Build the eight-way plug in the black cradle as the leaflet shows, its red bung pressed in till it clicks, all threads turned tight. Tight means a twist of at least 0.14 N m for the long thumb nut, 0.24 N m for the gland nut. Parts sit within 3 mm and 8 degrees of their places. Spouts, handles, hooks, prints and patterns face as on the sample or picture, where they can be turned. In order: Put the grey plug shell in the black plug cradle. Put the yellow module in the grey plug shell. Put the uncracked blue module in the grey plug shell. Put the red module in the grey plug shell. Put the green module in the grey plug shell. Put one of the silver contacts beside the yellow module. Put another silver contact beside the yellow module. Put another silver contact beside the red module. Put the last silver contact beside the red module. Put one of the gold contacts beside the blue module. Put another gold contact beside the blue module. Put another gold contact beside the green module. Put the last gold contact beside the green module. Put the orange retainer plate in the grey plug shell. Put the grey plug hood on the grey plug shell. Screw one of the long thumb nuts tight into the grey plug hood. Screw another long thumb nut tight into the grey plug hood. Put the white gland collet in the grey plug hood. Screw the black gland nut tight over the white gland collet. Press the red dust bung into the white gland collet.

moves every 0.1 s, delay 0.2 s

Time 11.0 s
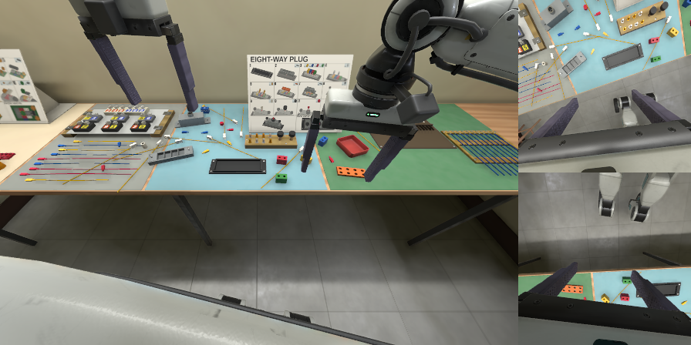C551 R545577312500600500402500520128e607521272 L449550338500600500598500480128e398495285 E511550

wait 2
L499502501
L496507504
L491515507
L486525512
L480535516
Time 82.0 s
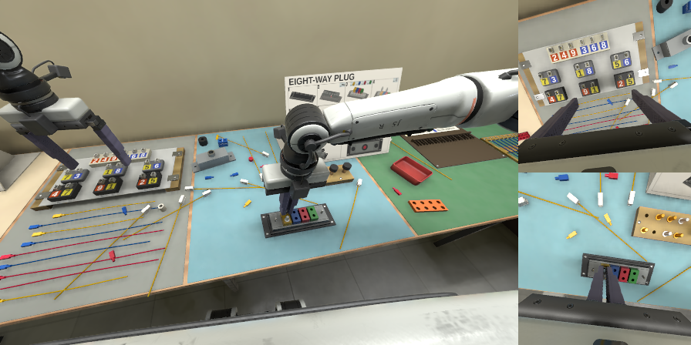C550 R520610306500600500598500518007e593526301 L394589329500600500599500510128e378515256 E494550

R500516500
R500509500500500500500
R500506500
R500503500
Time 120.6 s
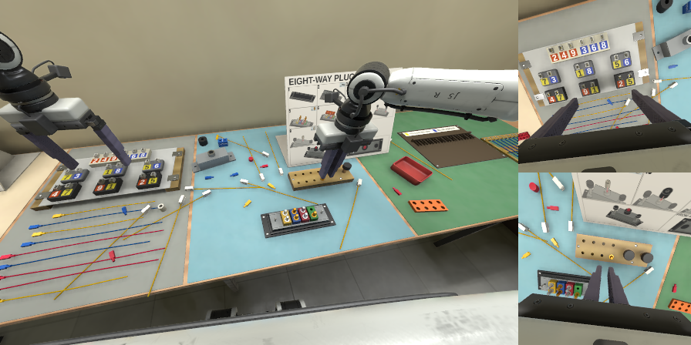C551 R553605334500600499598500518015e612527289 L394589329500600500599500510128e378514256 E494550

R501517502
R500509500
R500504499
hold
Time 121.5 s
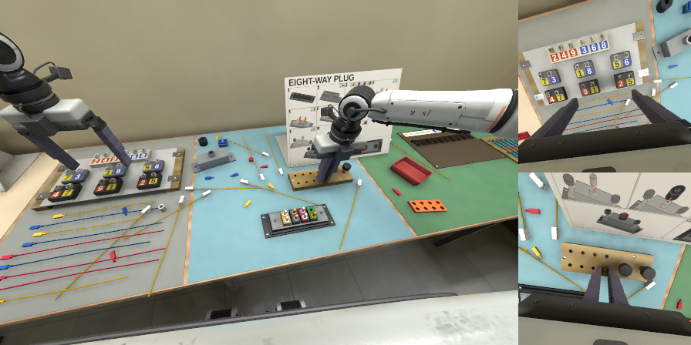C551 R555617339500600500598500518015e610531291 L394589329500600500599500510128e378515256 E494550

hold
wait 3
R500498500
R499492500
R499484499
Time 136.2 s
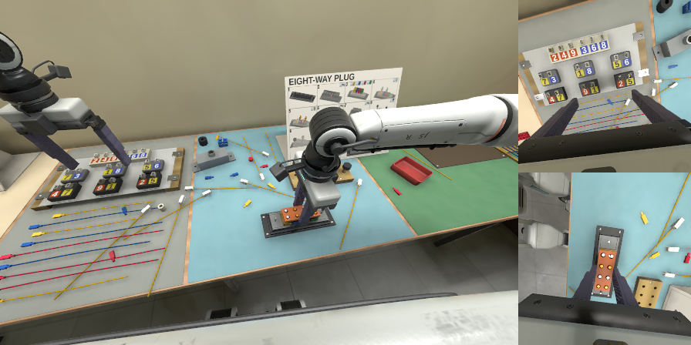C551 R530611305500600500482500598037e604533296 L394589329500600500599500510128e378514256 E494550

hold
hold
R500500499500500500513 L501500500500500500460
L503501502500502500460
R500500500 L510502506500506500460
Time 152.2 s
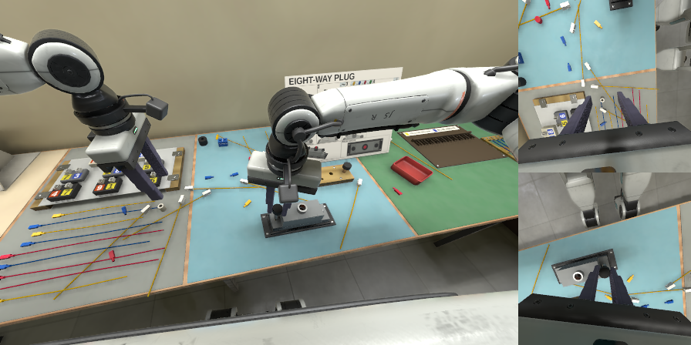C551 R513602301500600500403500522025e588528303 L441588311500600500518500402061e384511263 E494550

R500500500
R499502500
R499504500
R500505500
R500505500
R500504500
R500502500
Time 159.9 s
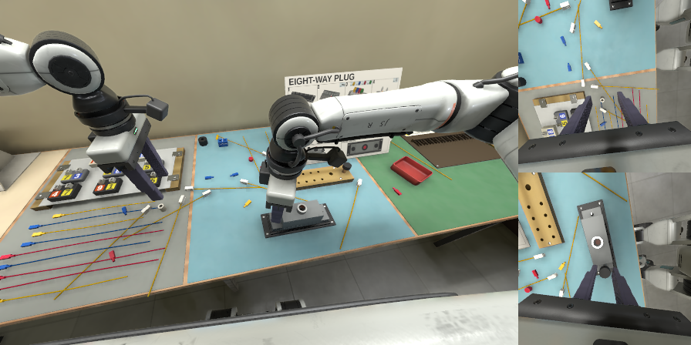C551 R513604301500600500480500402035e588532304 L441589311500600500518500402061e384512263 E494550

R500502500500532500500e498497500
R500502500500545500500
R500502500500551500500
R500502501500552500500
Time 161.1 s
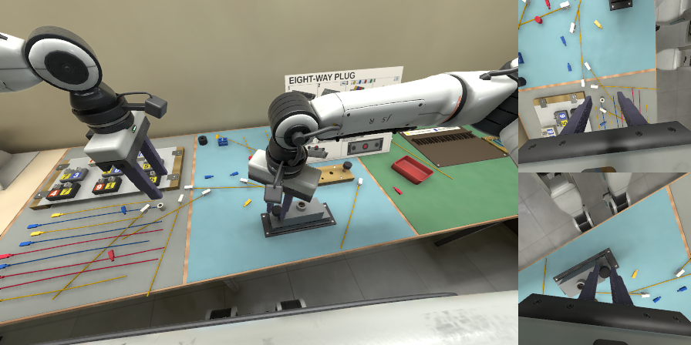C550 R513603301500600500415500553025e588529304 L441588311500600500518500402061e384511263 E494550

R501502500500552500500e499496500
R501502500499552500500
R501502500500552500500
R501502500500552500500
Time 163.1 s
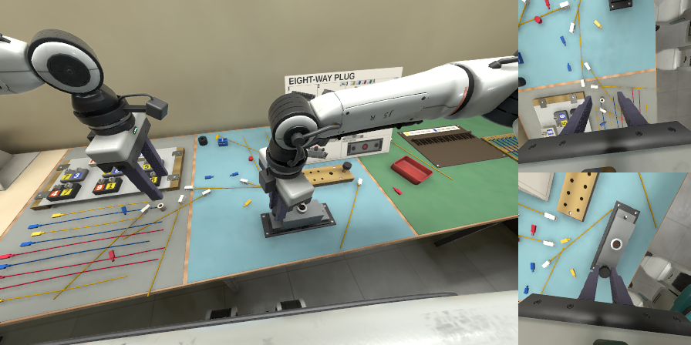C550 R513604302500600500537500407025e587524303 L441588311500600500518500402061e384511263 E494550

hold
R500501500500500500511
R500500500500498500500
R500500500500491500500
R500500500500482500500
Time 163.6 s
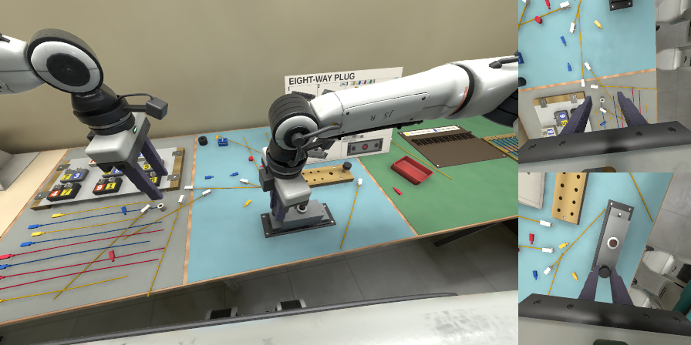C550 R513604302500600500530500405025e587524303 L441588311500600500518500402061e384511263 E494550

R500500500500468500500
R500500500500455500500
R500500500500449500500
R500500500500448500500
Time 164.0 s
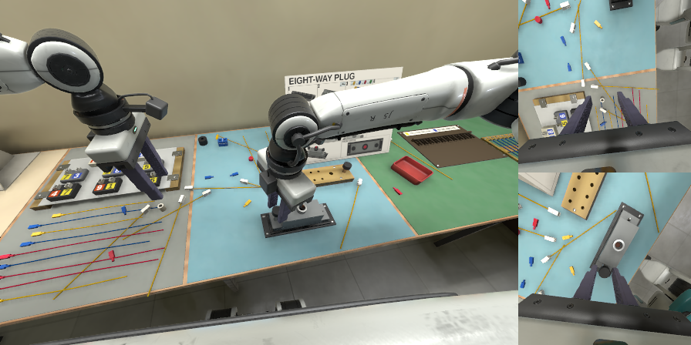C550 R513604302500600500556500417036e587525303 L441588311500600500518500402061e384511263 E494550

R500500500500448500500e501499500
R500500500500449500500
R499500500500449500500
R499500500500448501500
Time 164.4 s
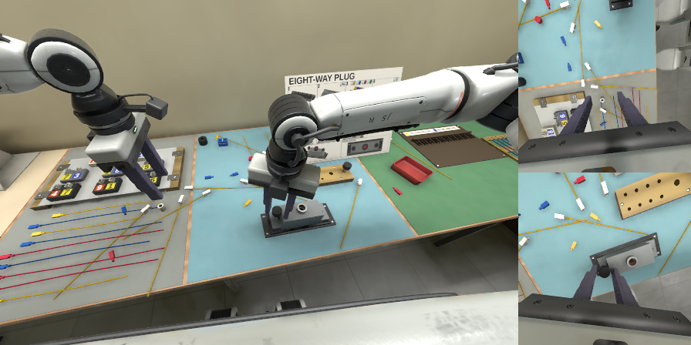C551 R513604301500600500598500479036e587526303 L441588311500600500518500402061e384511263 E494550

R500500500500448501500
R501500500500448500500
R500500500500448500500e500500500
R500500500500448500500
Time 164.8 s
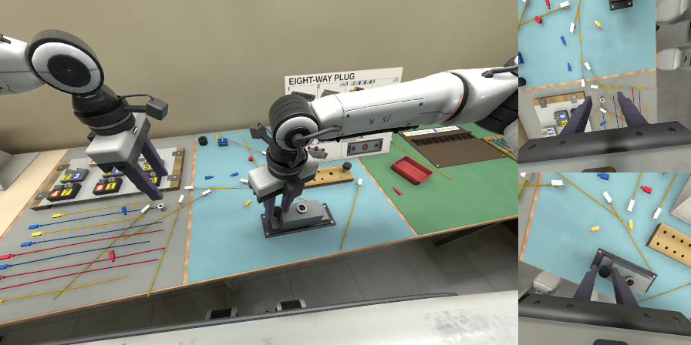C551 R513604301500600500584500554036e588528303 L441588311500600500518500402061e384511263 E494550

R500500500500448500500
R500500500500448500500
R500500500500449500500
R500500500500449500500e500500500
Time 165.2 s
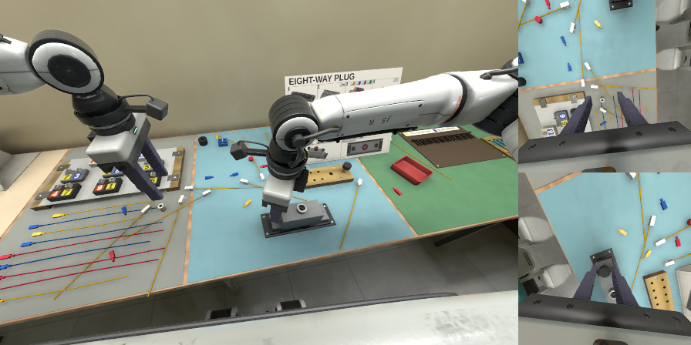C550 R513604302500600500521500598036e588528303 L441589311500600500518500402061e384512263 E494550

R500500500500448500500
R500500500500448500500
R500500500500448500500
R500500500500448500500
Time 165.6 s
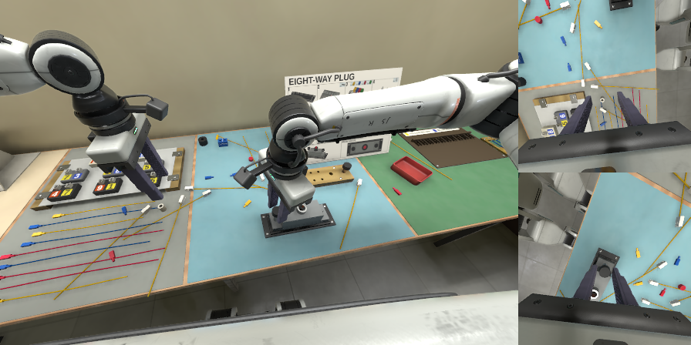C550 R513604302500600500447500585036e588529304 L441589311500600500518500402061e384512263 E494550

R500500500500448500500e499499500
R500500500500448500500
R500500500500448500500
R500501500500449500500
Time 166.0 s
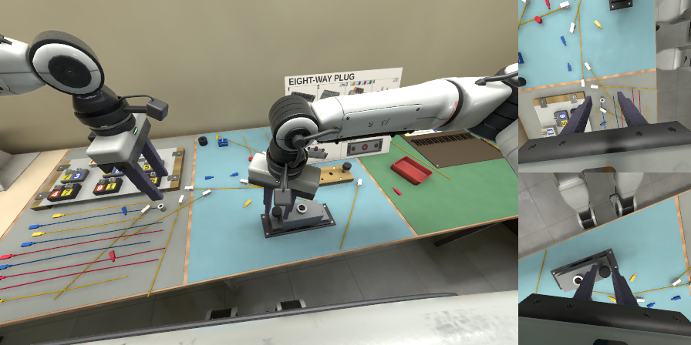C551 R513604301500600500403500522036e588530303 L441589311500600500518500402061e384512263 E494550

R500501500500449500500
R500500500500448500500e500498500
R500499500500448500500
R500499500500450500500
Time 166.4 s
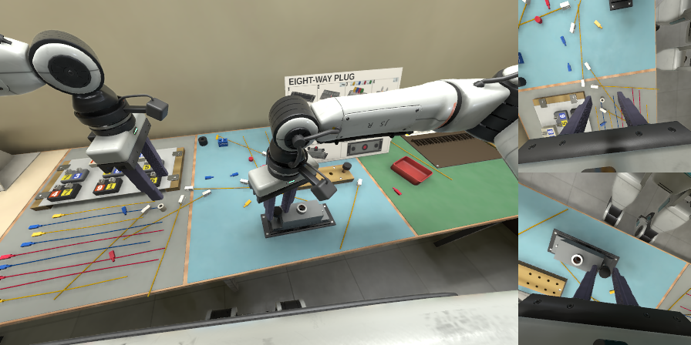C551 R513605301500600500415500447036e588531304 L441589311500600500518500402061e384512263 E494550

R500500500500462500500
R500500501501476500500
R500500500501488500500
R500500500500496500500
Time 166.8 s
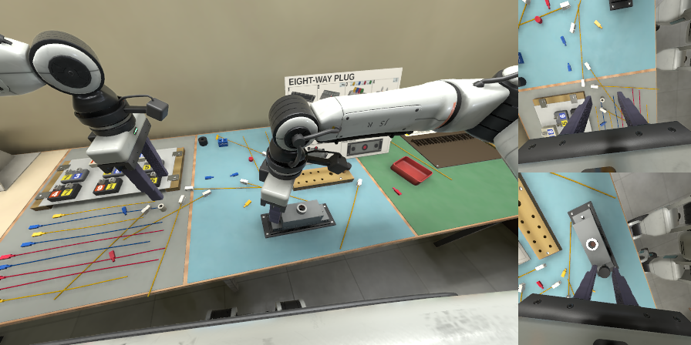C551 R513604301500600499469499405036e588531304 L441589311500600500518500402061e384512263 E494550

hold
hold
R500501500500501500464
R500501500500503500500
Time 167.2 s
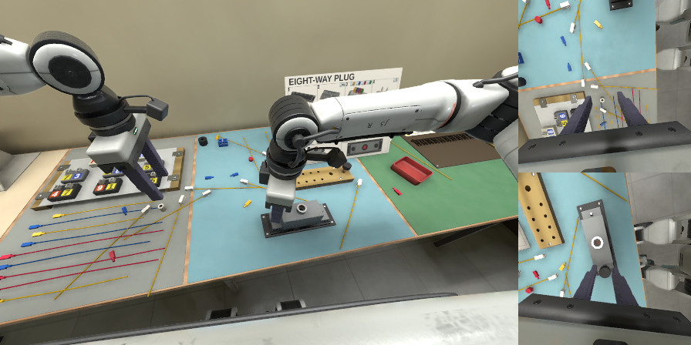C551 R513604302500600500479500402036e588531304 L441589311500600500518500402061e384512263 E494550

R500501499500509500500
R500501499500517500500
R500501500500532500500
R500501500500545500500
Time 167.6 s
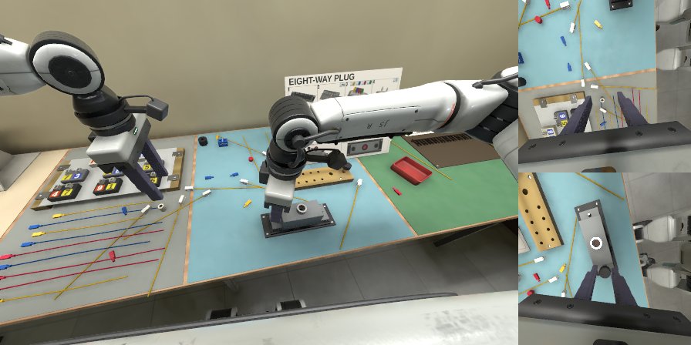C551 R513605302500600500473500404026e588532304 L441589311500600500518500402061e384512263 E494550

R500501500500551500500e499496500
R500501500500552500500
R500501500500552500500
R500501500500552500500
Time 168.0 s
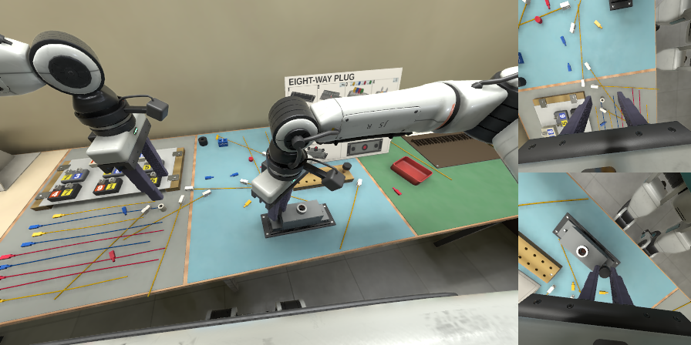C550 R513605302500600500423500436025e588531304 L441589311500600500518500402061e384512263 E494550

R500501500500551500500
R500501500500551500500e499498500
R500501500500552500500
R501501500500552500500
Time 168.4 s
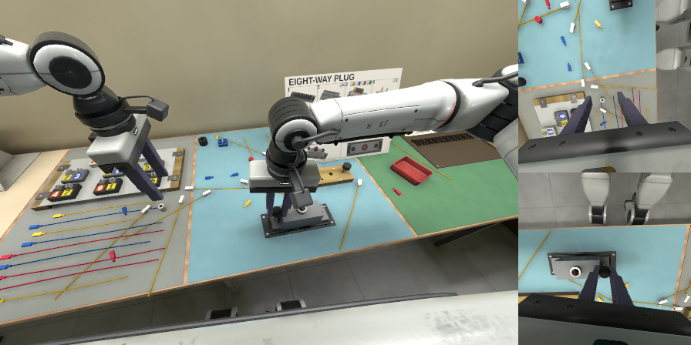C550 R513605301500600500400500508025e588531304 L441589311500600500518500402061e384512263 E494550

R501501500500552500500
R501501500500552500500e499498500
R500501500500552500500
R500501500500552500500
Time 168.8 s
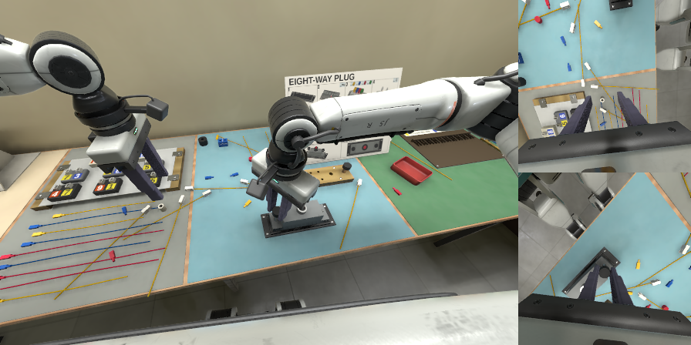C550 R513605302500600500435500576025e588530304 L441589311500600500518500402061e384512263 E494550

R501501500500552500500e501496499
R501501500500551500500
R500501500500551500500
R500501500500552500500
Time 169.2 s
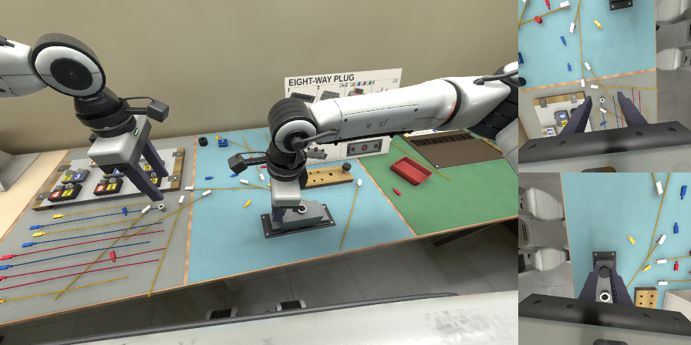C550 R513605302500600500508500600025e588529304 L441589311500600500518500402061e384512263 E494550

R500501500500552500500
R500501500500552500500
R500501499500552500500
R500501499500552500500e499496500
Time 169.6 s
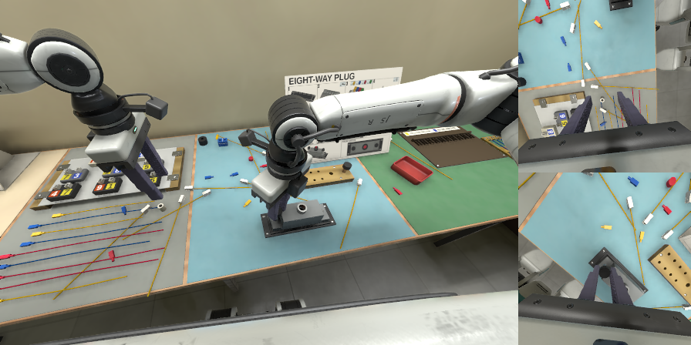C550 R513604302500600500575500566025e588528304 L441588311500600500518500402061e384511263 E494550

R500501499500552500500
R500501500500551500500
R500501500500551500500
R500501500500552500500
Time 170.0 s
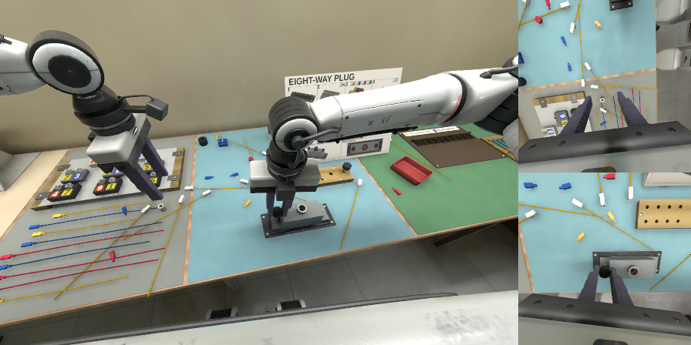C550 R513605302500600500600500493025e588527303 L441589311500600500518500402061e384512263 E494550

R500501500500552500500e498496500
R500501500500550500500
R500501500500538500500
R500501500500524500500
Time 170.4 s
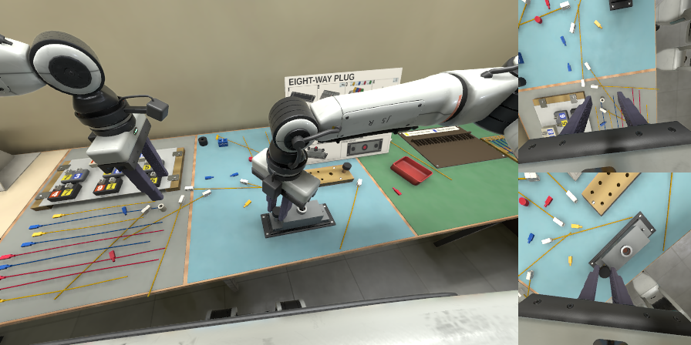C550 R513605302500600500566500425025e588527303 L441589311500600500518500402061e384512263 E494550

R499501500500512500500
R499501500500504500500
hold
hold
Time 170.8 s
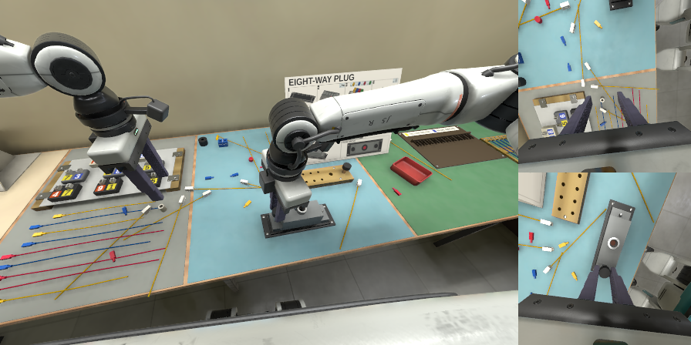C550 R513605302500600500531500405025e588527303 L441589311500600500518500402061e384512263 E494550

R500500500500500500511
R500499500500498500500
R500499500500491500500
R499499500500482500500
R500500500500468500500
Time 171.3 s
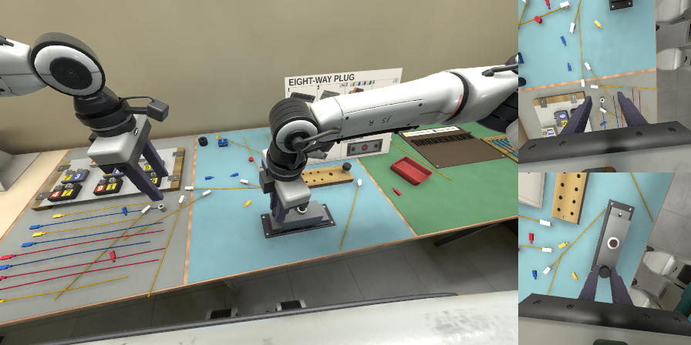C551 R513605301500600500533500406029e588527303 L441589311500600500518500402061e384512263 E494550

R500500500500455500500
R500500500500449500500e498500500
R500500500500448500500
R500500501500448500500
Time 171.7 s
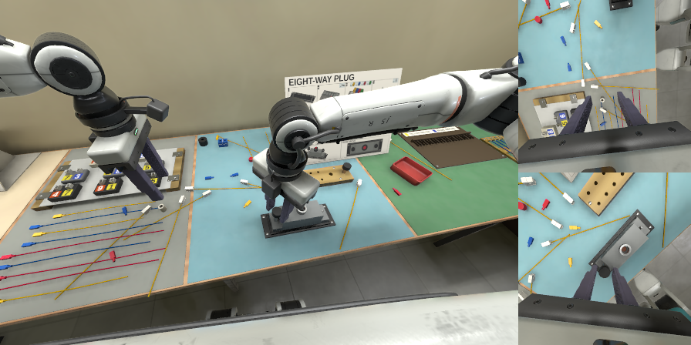C551 R513605301500600500577500436036e588528303 L441589311500600500518500402061e384512263 E494550

R500500501500449500500
R500500500500449500500
R500500500500448500500e500500500
R500500500500448500500
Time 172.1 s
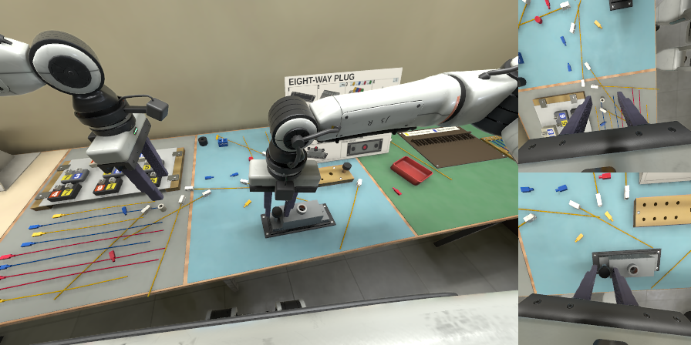C551 R513605302500600500600500508036e588528303 L441589311500600500518500402061e384512263 E494550

R500500500500448500500
R500500500500448500500
R500500500500448500500
R500500500500448500500
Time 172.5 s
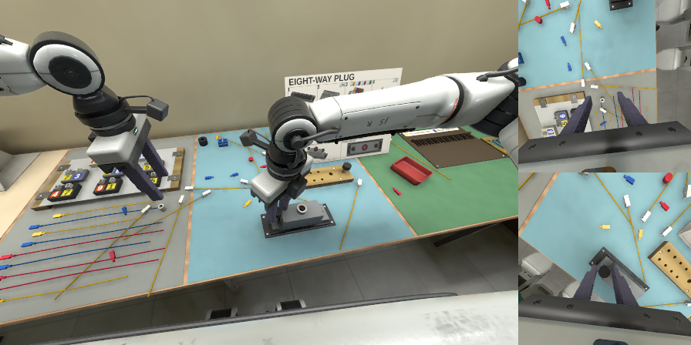C551 R513605302500600500565500576036e588529304 L441589311500600500518500402061e384512263 E494550

R500500500500448500500e500500500
R500500500500449500500
R500500500500449500500
R500500500499448500500
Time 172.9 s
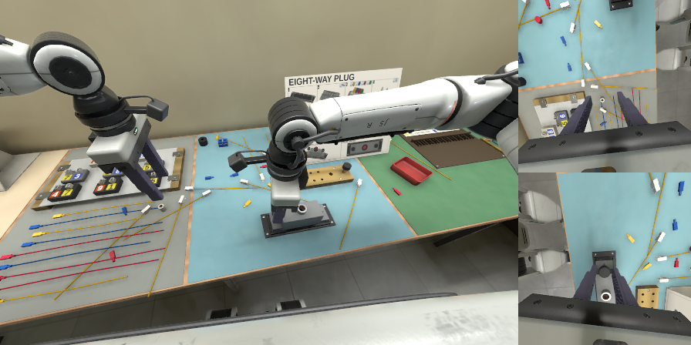C551 R513605302500600500492500600036e588530304 L441589311500600500518500402061e384512263 E494550

R500500500499448500500
R500500500500448500500e499500500
R500500500500448500500
R500500500500448500500
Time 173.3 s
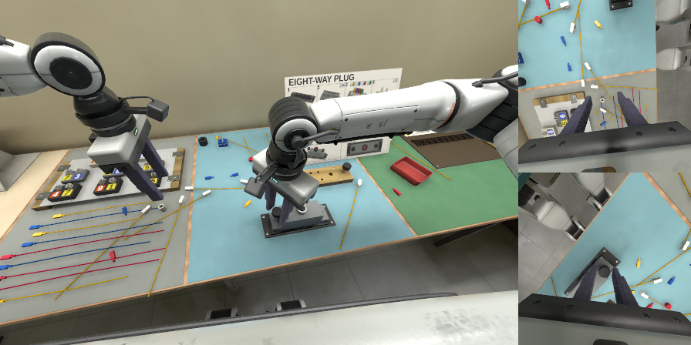C551 R513605302500600500425500566036e588531304 L441589311500600500518500402061e384512263 E494550

R500500500500448500500
R500500500500448500500e500499500
R500500500500449500500
R500500500500449500500
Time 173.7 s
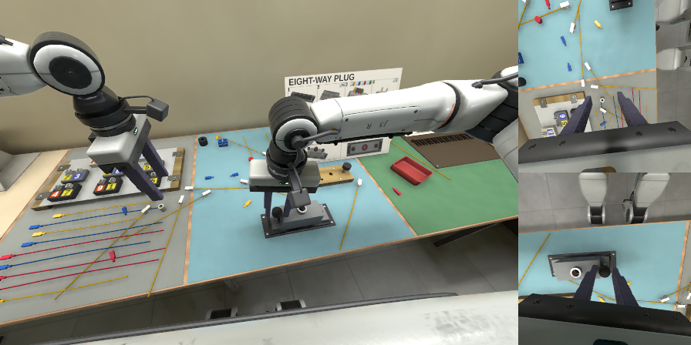C551 R513605302500600500400500493036e588531304 L441589311500600500518500402061e384512263 E494550

R500500500500448500500
R500500500500448500500
R500500500500451500500
R500500500500462500500e499498500
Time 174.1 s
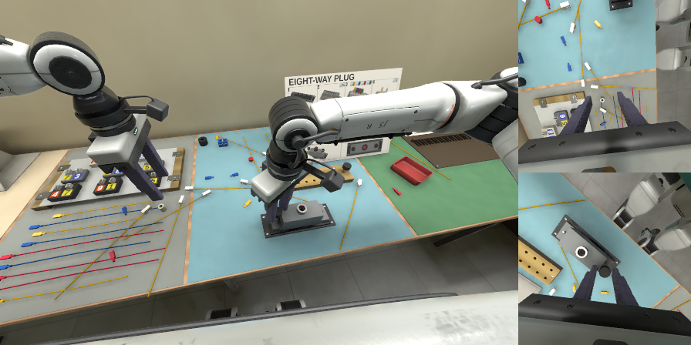C551 R513605302500600500434500425036e588532304 L441589311500600500518500402061e384512263 E494550

R500500500500475500500
R500500500500488500500
R500500500500496500500
hold
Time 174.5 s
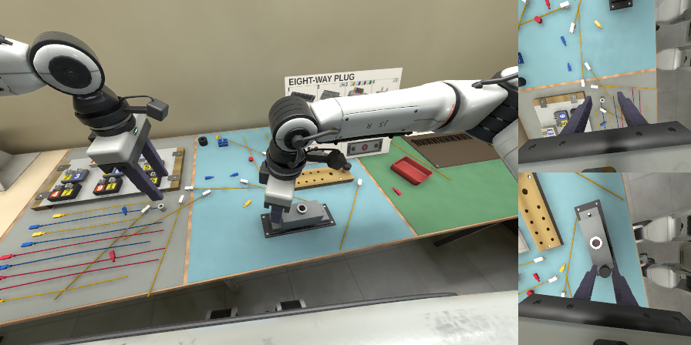C550 R513605302500600500478500402036e588532304 L441589311500600500518500402061e384512263 E494550

hold
R500500500500501500464
R500501500500503500500
R500501500500509500500
R500501500500518500500
